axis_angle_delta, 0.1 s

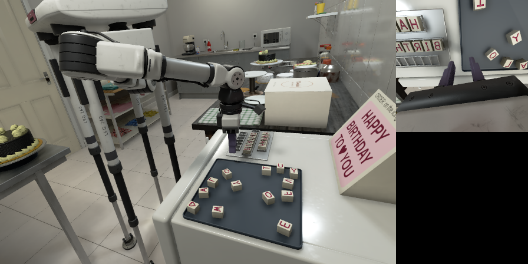R 618 69 66, -1 -1 -100, 53 -85 0, 34. Base. Camera 989 -406 409, -68 60 -42, 70 70 -12

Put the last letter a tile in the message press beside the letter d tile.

position: 1.2 -5.9 -0.1; rotation: -0.01 -0.02 -1.00 26.5
